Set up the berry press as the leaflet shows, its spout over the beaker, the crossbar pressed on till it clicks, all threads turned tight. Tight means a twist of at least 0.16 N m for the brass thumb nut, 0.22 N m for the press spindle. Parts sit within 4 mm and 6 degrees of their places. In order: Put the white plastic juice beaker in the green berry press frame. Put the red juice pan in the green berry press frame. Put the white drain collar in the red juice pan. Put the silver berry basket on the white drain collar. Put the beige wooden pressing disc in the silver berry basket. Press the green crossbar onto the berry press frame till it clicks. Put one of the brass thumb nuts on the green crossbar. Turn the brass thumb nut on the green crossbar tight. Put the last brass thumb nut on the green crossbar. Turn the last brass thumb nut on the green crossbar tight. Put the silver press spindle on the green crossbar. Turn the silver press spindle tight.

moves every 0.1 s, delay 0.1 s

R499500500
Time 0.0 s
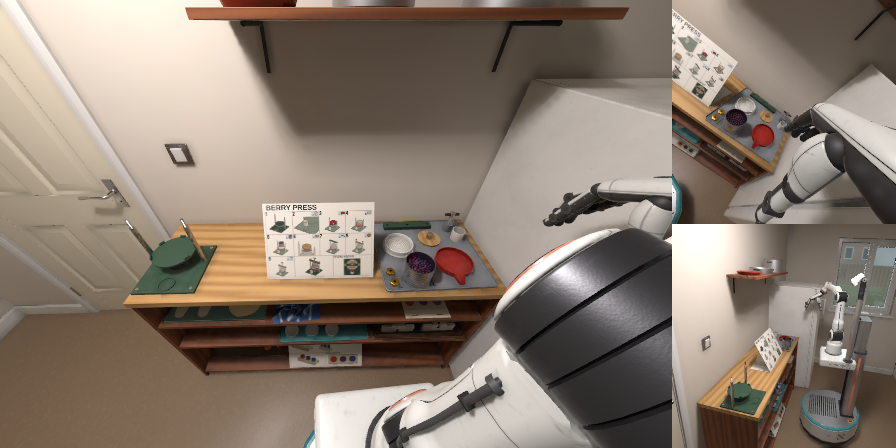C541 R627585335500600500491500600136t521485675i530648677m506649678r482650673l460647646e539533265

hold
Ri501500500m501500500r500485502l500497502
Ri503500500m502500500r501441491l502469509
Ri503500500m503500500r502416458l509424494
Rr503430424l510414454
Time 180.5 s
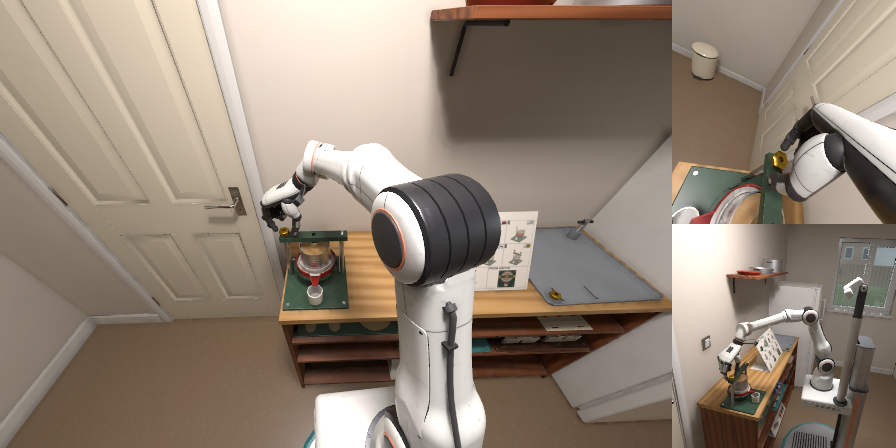C541 R455630396500600501405500530027t521532676i522600678m509562605r486557594l470556584e523540296

R501499499
hold
hold
R502499499
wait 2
R500499496
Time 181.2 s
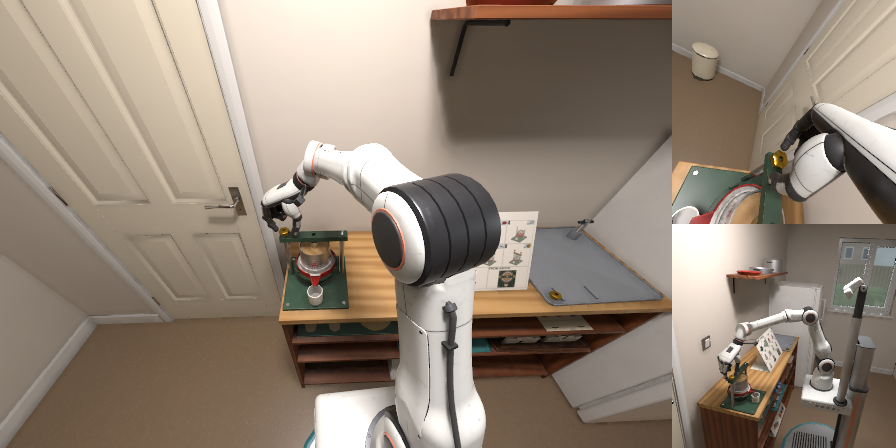C541 R455630396500600501405499530027t521532676i522600678m509562605r486557594l470556584e523540296

R496498485
R494498475
R505497481
R517498496
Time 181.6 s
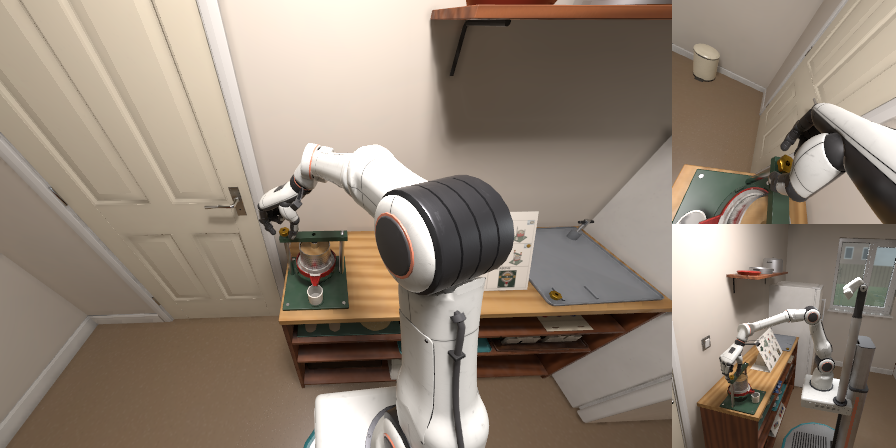C541 R454630389500600501405499530027t521532676i522600678m509562605r486557594l470556584e525538291

R520500512499500500500
R516500521
R518500524
R519500522i499491499
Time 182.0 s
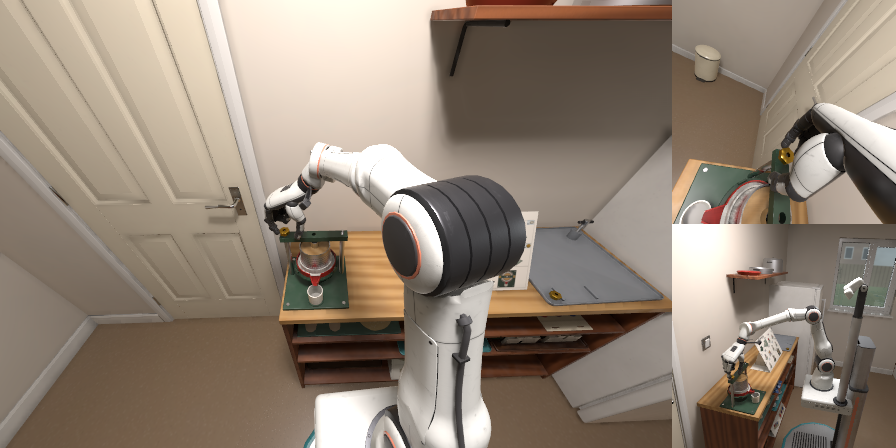C541 R460629395499600501404499530033t521532676i522610679m509562605r486557594l470556584e526539296

R504500520i500486498
R484500517i501487498
R473500509i500497500
R473499497i500501501
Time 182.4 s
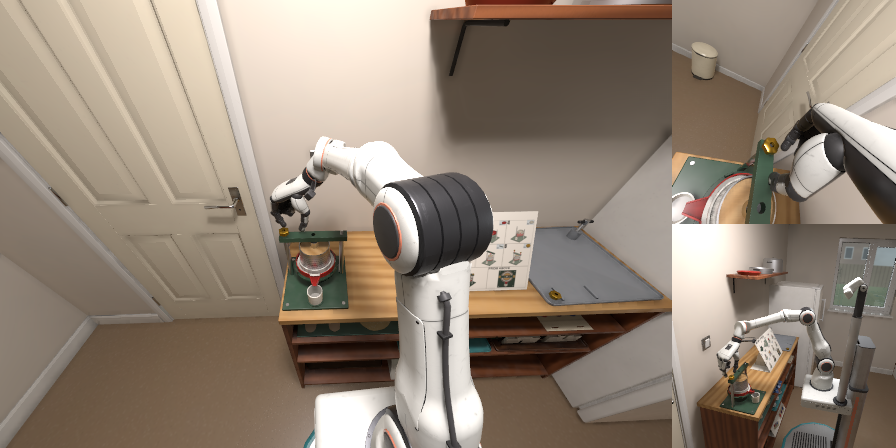C541 R457630403500600500405500530026t521532676i522598677m509562605r486557594l470556584e522543302

R479498485i500503501
R485498477
R486499477
R485499477t508507500
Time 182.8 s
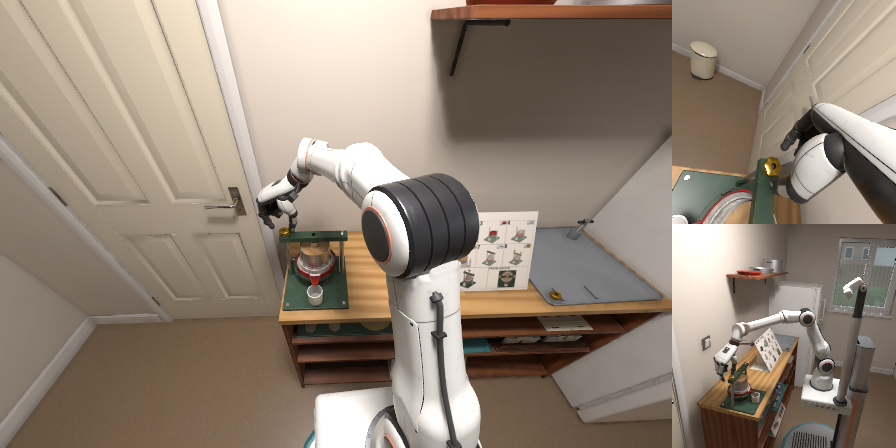C541 R450630397501600501405500530036t515523677i522600678m509562605r486557594l470556584e521541298

R498499478t509514500
R515499480t505516499
R529499490t500505500
R530499501t498499500
